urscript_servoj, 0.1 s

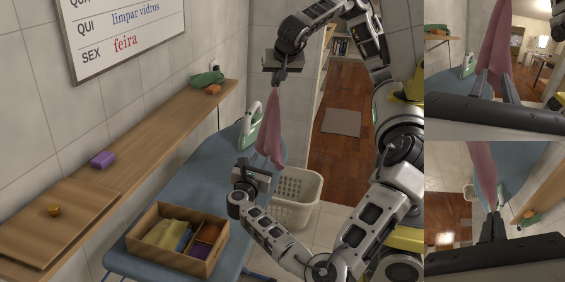R joints 149 5 -117 91 -55 99 -46, 393 -74 1275, 24 -48 -85, 93 36 5, 2. L joints 32 46 -47 100 149 -56 -96, 399 53 1074, -7 -99 9, -100 6 -7, 28. Torso joints 485. Base. Camera 236 941 1653, 30 -81 -50, -94 -33 -2
servoj([2.5965, 0.0835, -2.0449, 1.5863, -0.9631, 1.7364, -0.7951]) # right
rq_move(251) # right
servoj([0.5626, 0.8037, -0.8167, 1.7432, 2.5960, -0.9693, -1.6744]) # left
rq_move(191) # left
set_torso([0.485])
set_base([0.000, 0.000, 0.0000])

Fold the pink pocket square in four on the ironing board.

rq_move(247) # right
